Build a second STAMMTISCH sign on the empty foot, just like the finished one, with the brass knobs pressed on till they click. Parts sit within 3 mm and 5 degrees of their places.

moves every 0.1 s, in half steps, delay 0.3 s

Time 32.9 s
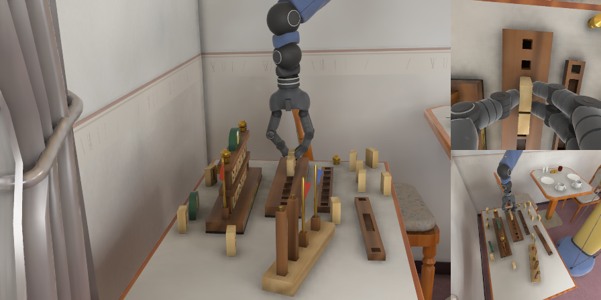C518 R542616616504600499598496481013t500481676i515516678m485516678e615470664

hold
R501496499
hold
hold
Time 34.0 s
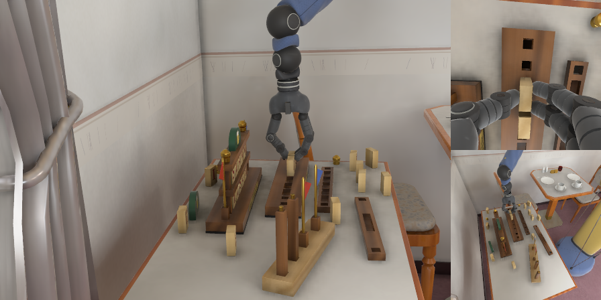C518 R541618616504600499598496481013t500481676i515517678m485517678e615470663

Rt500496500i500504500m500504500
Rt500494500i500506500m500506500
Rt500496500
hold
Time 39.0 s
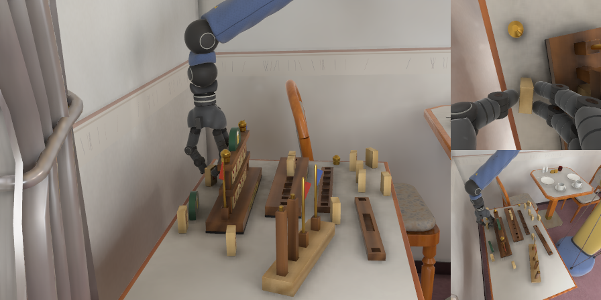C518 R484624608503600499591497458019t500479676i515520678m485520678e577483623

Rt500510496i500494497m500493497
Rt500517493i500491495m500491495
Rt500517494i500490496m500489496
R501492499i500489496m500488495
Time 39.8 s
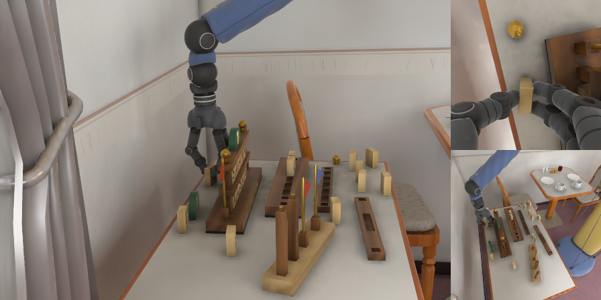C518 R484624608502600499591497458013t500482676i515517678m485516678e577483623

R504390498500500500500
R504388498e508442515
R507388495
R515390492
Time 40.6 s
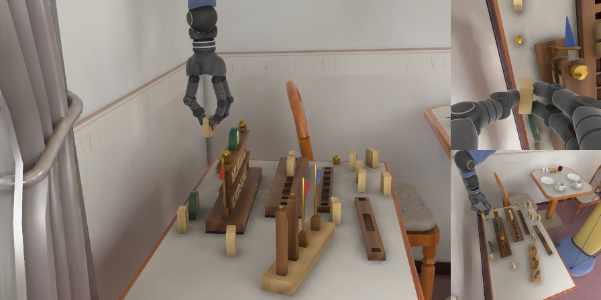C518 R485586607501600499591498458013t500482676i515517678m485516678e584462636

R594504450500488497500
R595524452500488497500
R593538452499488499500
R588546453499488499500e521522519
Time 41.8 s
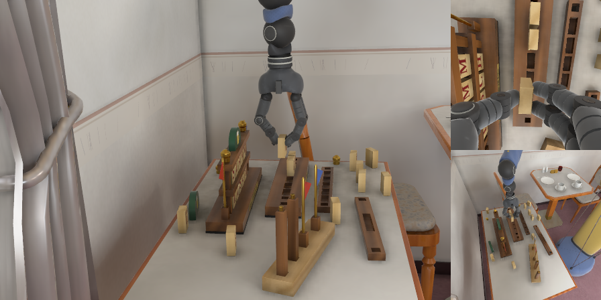C518 R533600583502600500598498480013t500482676i515517678m485516678e598463651

R503512497
hold
R501496499
hold
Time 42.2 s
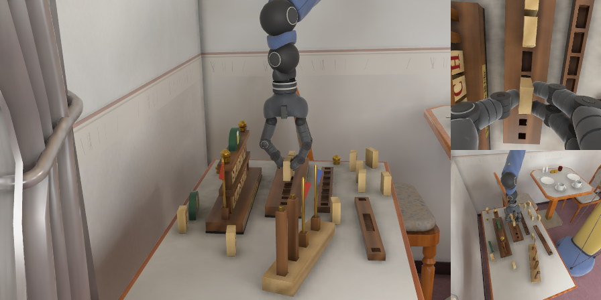C518 R535614582503600499598497481013t500482676i515517678m485516678e597470649

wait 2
R501498499
R501502499499498499500
R501506499499496499500
R501506499
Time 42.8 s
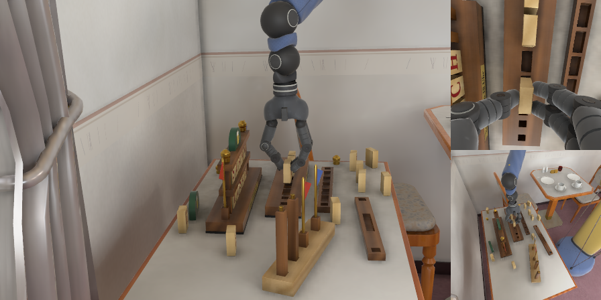C518 R535614582502600499598498481013t500482676i515517678m485516678e597470649

R501506499
R501506499
R504506498
R504506498
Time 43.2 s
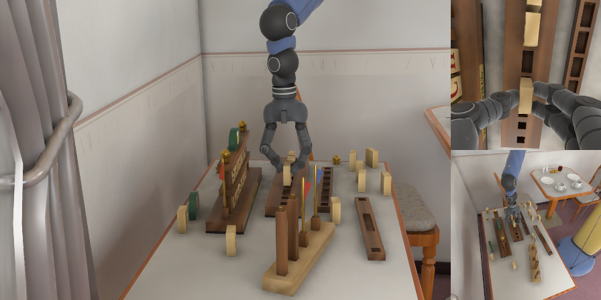C518 R535616582503600498598497483013t500482676i515517678m485516678e596471649

R501508499
R501510499
R501506499
hold
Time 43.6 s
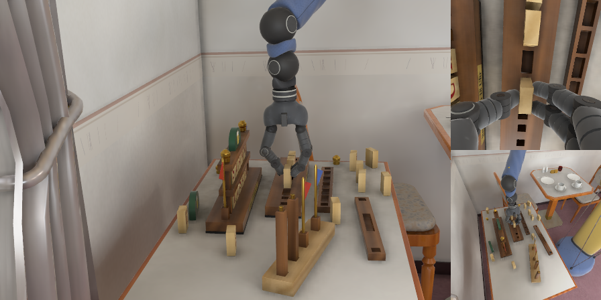C518 R535618582503600498598497483013t500482676i515517678m485516678e596472648

hold
R501496499
hold
hold
hold
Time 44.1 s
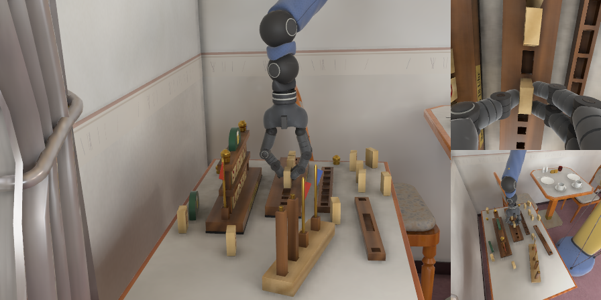C518 R535619582503600498598497483013t500482676i515517678m485516678e596473648

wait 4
Rt500510496i500492497m500491497
Rt500503499i500498499m500497499
Rt500499500i500501500m500501500
Rt500498500i500502500m500502500
Rt500497500i500503500m500503500
Rt500496500i500505500m500505500
Rt500495500i500505500m500506500
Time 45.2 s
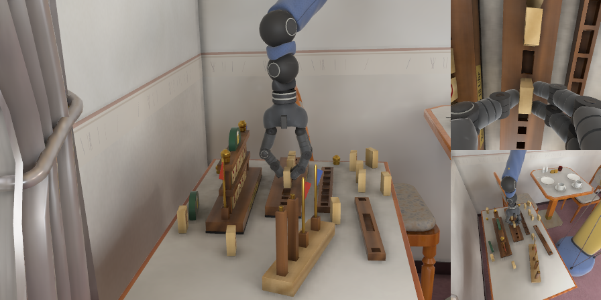C518 R535619582503600498598497483016t500480676i515518678m485518678e596473648

hold
hold
hold
R503492497
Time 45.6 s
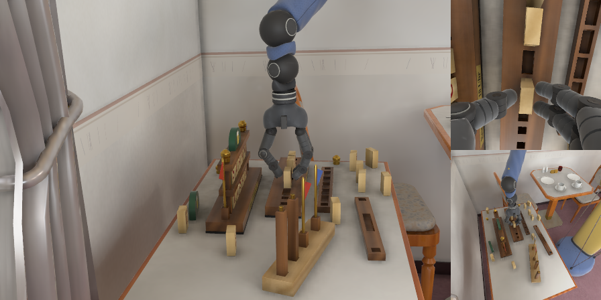C518 R535619582503600498598497483024t500476676i515523678m485522678e596473648

R504478498
R504462496
R512450481500498500500
R521448462
R531462436500496500500
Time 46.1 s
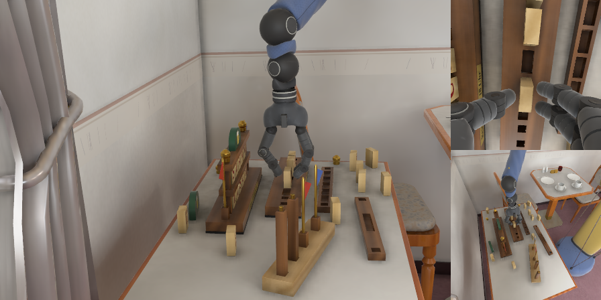C518 R535618582503600498598497483028t500474676i515524678m485525678e596472648

R541482416503494500500e472498474
R548496406503492500500e461504462
R551502403501490499500e461512459
R552502401500490500500e461516456
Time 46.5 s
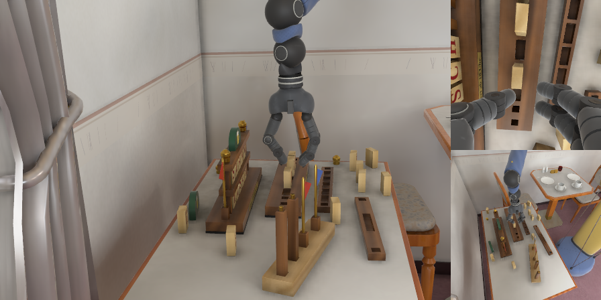C518 R539608575502600498599497484028t500474676i515524678m485525678e596469649

R551504403500492500500e460518452
R546510414500494500500
R535516432500496500500
R521522459
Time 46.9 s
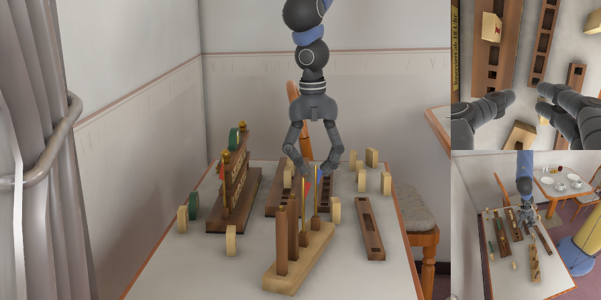C518 R550609554502600500600498491028t500474676i515524678m485525678e588470640

R512522481
R505512494
hold
R501496499500498500500
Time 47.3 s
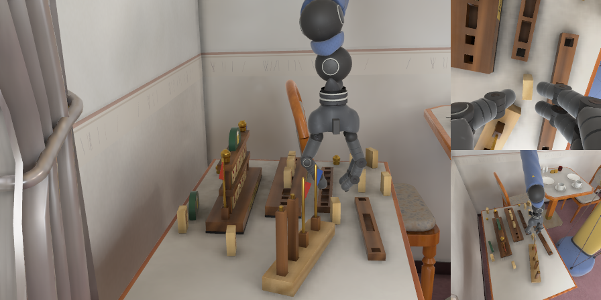C518 R557612540502600500600498494028t500474676i515524678m485525678e581475630

hold
hold
R503508500
R503520500
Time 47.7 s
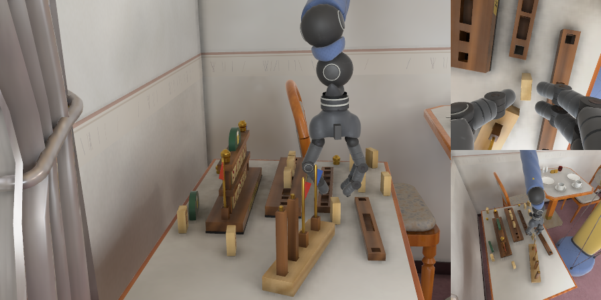C518 R557614539502600500600498495028t500474676i515524678m485525678e580476630

R503532500
R503536500
R501528499e500514497
R501518499e500510497
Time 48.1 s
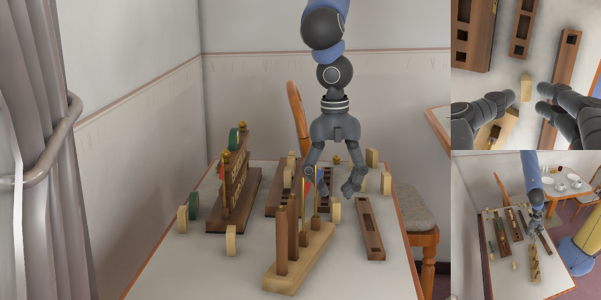C518 R557617539503600500600497495028t500474676i515524678m485525678e580478629

Re501504501
R504500498
hold
hold
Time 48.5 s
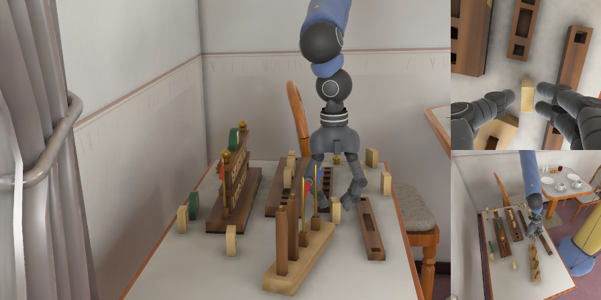C518 R557623539503600500600497495028t500474676i515524678m485525678e580481628

Rt500504500i500496500m500495500
Ri500495500m500494500
Rt500504500i500495500m500494500
Rt500504500i500495500m500494500
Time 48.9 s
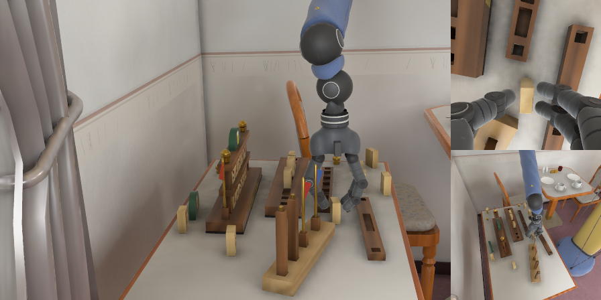C518 R557624539502600500600498495028t500474676i515524678m485525678e580481628

Rt500504500i500495500m500494500
Rt500504500i500495500m500494499
Rt500502499i500498499m500497499
Rt500508497i500494497m500494497
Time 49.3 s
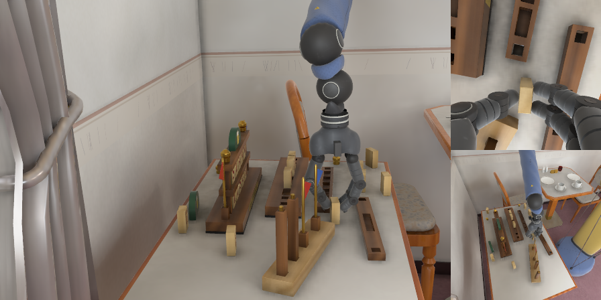C518 R557624539502600500600498495017t500479676i515518678m485518679e580481628

Rt500514494i500490495m500490495
Rt500516494i500489496m500488495
R501494499
R501480501
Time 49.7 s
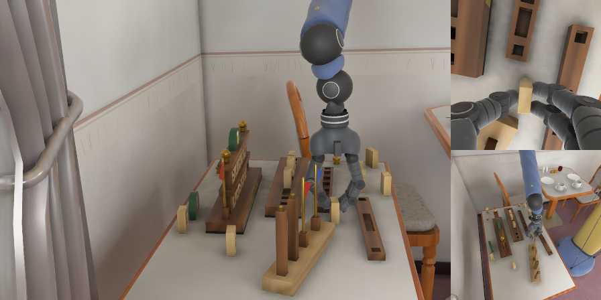C518 R557624539502600500600498495014t500480676i515517678m485516678e580481628

R496464507i500489496
R480458528500504500500
R463460550500506500500
R449466567500508500500
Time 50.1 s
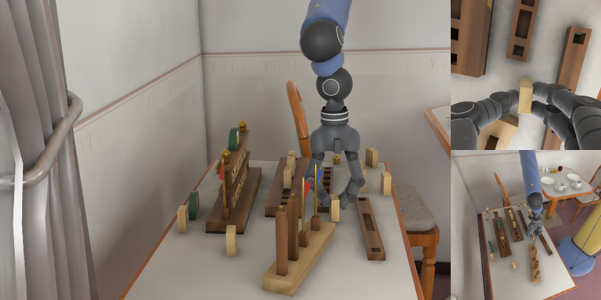C518 R557621539502600500600498495013t500481676i515517678m485516678e580481628

R441474576500512500500e527472538
R439476579500512500500
R440476578500510500500
R448484569501508501500
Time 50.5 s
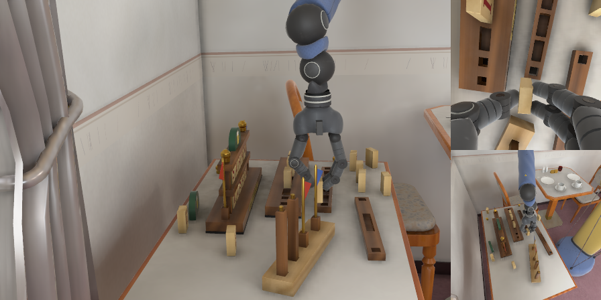C518 R548614551502600499599498490013t500481676i515517678m485516678e585475636

R459496554501506501500
R475510534501504501500
R491516513
R499512501
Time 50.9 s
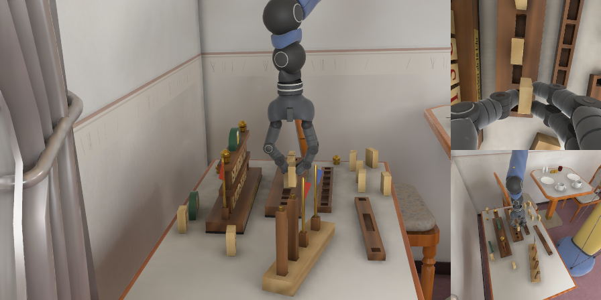C518 R535611568502600499598497483013t500481676i515517678m485516678e590471642

R501502499
hold
hold
hold
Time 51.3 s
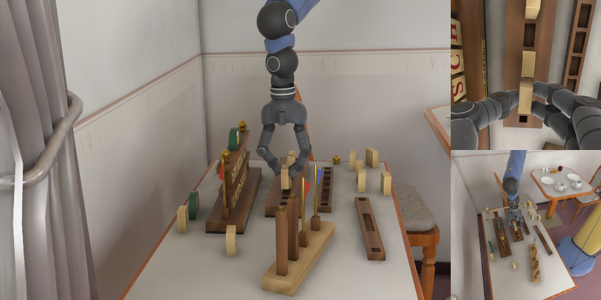C518 R533614571502600499598498482013t500481676i515517678m485516678e591472643

R504500498
R506506497500498500500
R506508497
R503508497500498500500
R501508499
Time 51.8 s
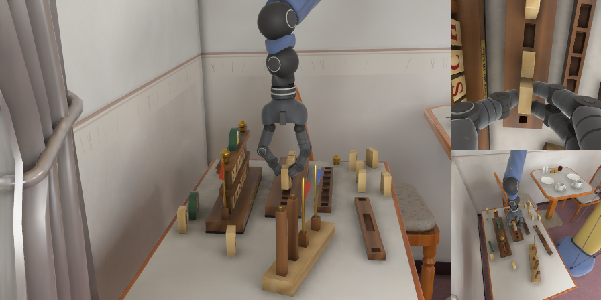C518 R533614571502600499598498482013t500481676i515517678m485516678e591472643

R503508500
R504506498
R503506497e492504490
R501506499
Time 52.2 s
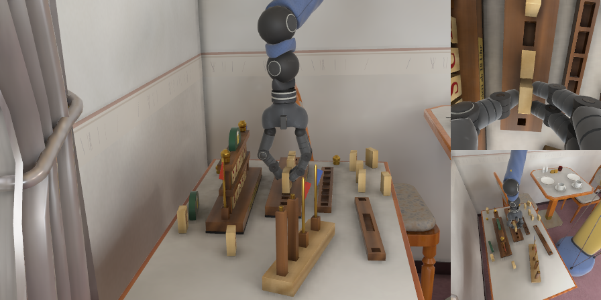C518 R533617571502600499599498483013t500481676i515517678m485516678e590474642

R501506499
hold
R501496499
hold
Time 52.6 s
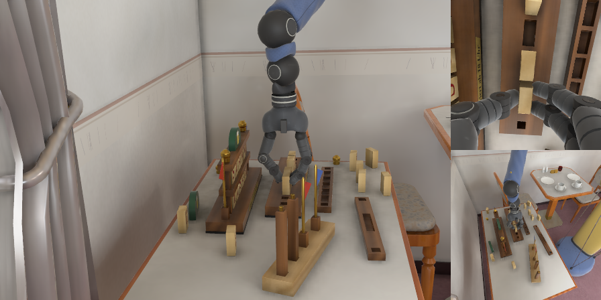C518 R533619571502600499599498483013t500481676i515517678m485516678e590474641

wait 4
Rt500513494i500490496m500490496
Rt500506498i500495499m500495499
Rt500499500i500501500m500501500
Rt500498500i500502500m500502500
Rt500497500i500503500m500503500
Rt500497500i500504500m500504500
Ri500503500m500503500
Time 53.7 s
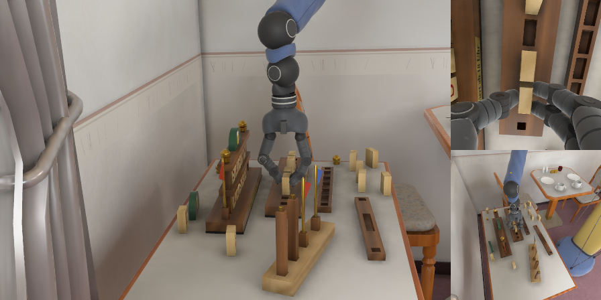C518 R533619571502600499599498483014t500480676i515517678m485516678e590474641

Ri500503500m500504500
hold
R503486497
R503470497
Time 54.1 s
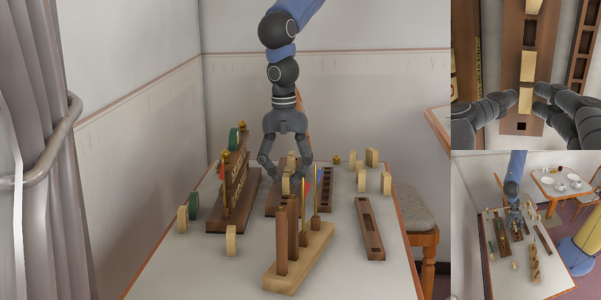C518 R533619571502600499599498483022t500477676i515521678m485520678e590474641

R502446489500502500500t500499500
R500426476500506500500
R496424453501510499500
R491432430501514499500e466474466
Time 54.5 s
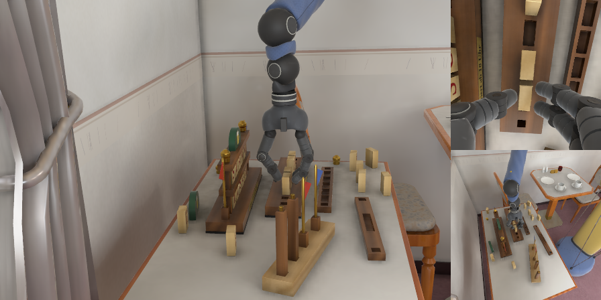C518 R533618571502600499599498483024t500476676i515523678m485523678e590473642

R487448410501518499500
R487462401501520499500
R488472400500522497500
R488474400499524499500
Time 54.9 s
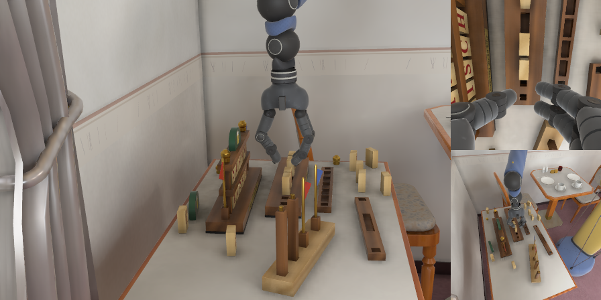C518 R532603563502600499597498478025t500475676i515523678m485523678e587467639

R490474401500524500500e456500435
R488472400500524500500
R487474399499526499500
R488476400499526499500
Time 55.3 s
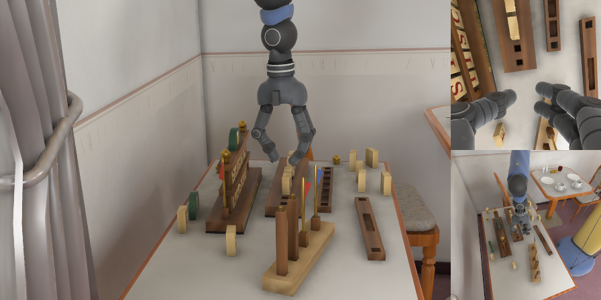C518 R529595540503600499592497460025t500475676i515523678m485523678e577467626

R488474400500526500500e464500429
R490472399500526500500e461476418
R488472400500526500500e462470414
R487472399497524500500e468474419
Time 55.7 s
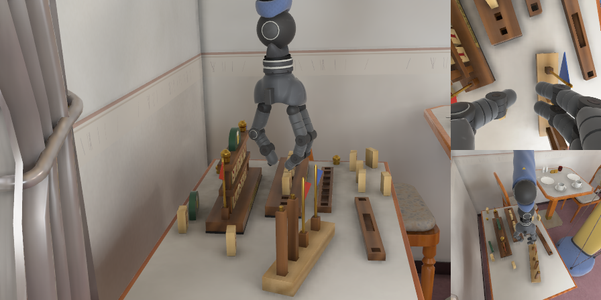C518 R526590518504600498582496443025t500475676i515523678m485523678e567467611

R488480400497522500500e468472414
R488484400499520501500e470480411
R489500406500518500500e476508413
R490520413499516499500e484530423
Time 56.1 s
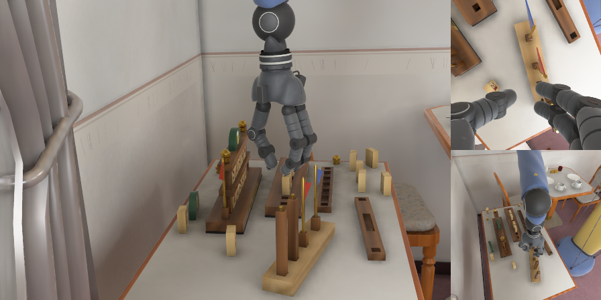C518 R523585496504600497569495428025t500475676i515523678m485523678e559462592

R493540434499512501500e489540438
R497554459499508501500e494544456
R501552482e499542477
R501534493e501528490
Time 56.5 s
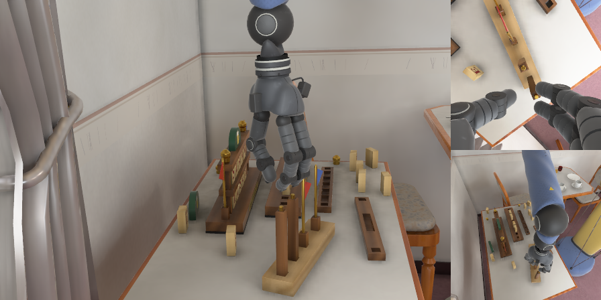C518 R520586476504600496559494419025t500475676i515523678m485523678e554461573

R503518497
R504506498
hold
hold
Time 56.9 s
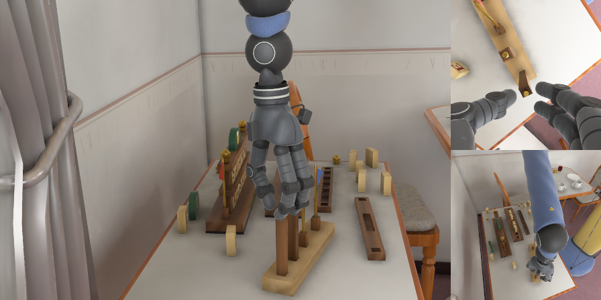C518 R519596470504600495556494417025t500475676i515523678m485523678e553468566

hold
hold
R503498500
R503500500
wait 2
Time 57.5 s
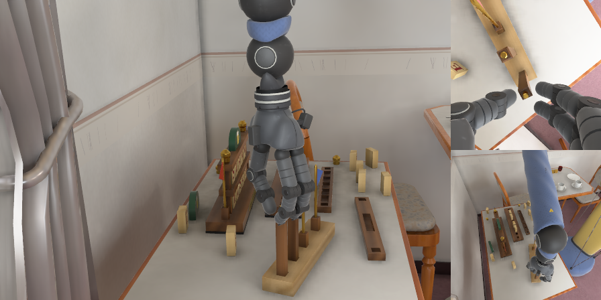C518 R519597470504600495556494417025t500475676i515523678m485523678e553469567

R501496499
hold
R501502499
R501514499
R500526497
R500526497
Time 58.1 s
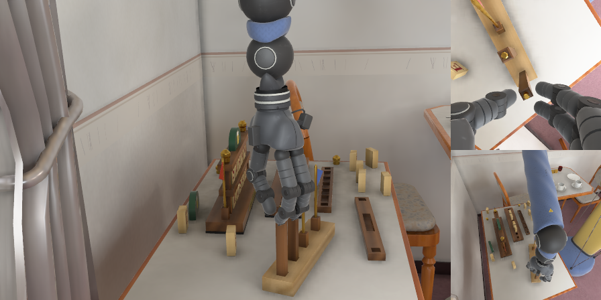C518 R519597470504600495556494417025t500475676i515523678m485523678e553469567

R501520499
R503510500
hold
hold
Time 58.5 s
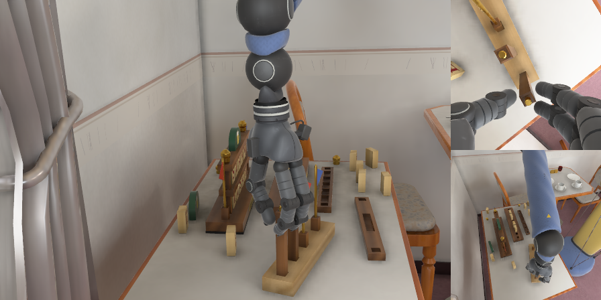C518 R518603470504600495556494417025t500475676i515523678m485523678e554472565

hold
Rt500501500i500498500m500498500
Rt500504500i500495500m500494500
R503498497
Rt500504500i500495500m500494500
Rt500504500i500495500m500494500
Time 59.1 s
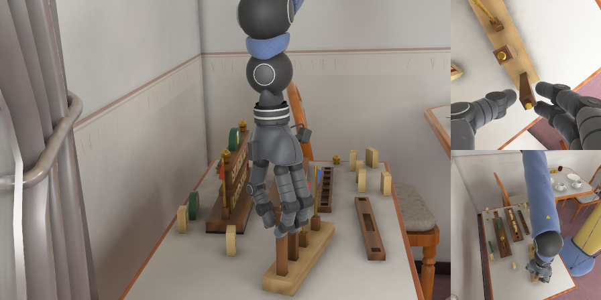C518 R519604470504600495556494417025t500475676i515522678m485523678e554473566

Rt500504500i500495500m500494500
Rt500504500i500495500m500494499
Rt500499500i500499500m500494500
Rt500501500i500498500m500497500
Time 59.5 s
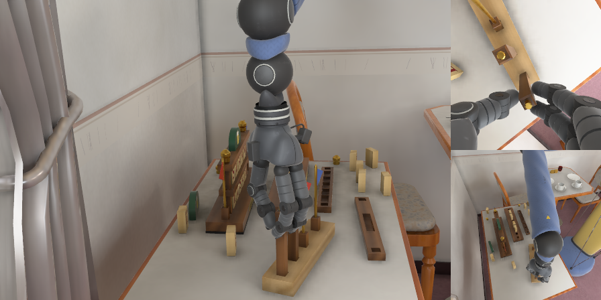C518 R519604470504600495556494417015t500480676i515517678m485517678e554473565

Rt500508497i500493497m500495498
Rt500516494i500488495m500491495
Rt500519491i500484493m500488493
R501496499t500517492m500491495
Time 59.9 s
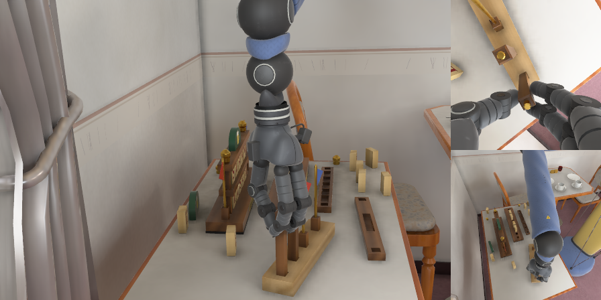C518 R519604470504600495556494417009t500481677i515515679m485509678e554473565

R501484499i500481492
R501468499
R501452499m500497499
R503438500e497464506
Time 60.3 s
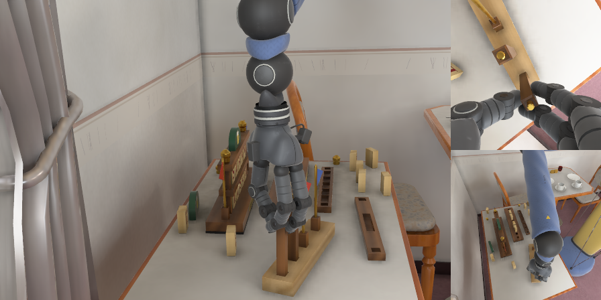C518 R519604470504600495556494417000t500486675i515515679m485500673e554473565

R503418500e498452509
R504402498e499444510
R504392501e499440513
R504392504500500500500e502440518
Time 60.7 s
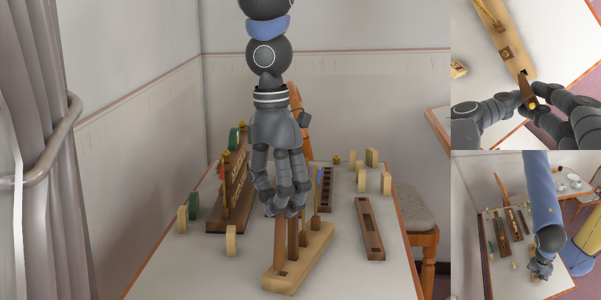C518 R519595470503600495556494417000t500487675i515515679m485499673e553468567

R504402520e507422520
R509420541501498499500e512430538
R511446565501494499500e517464562
R514472586501494499500e521492578
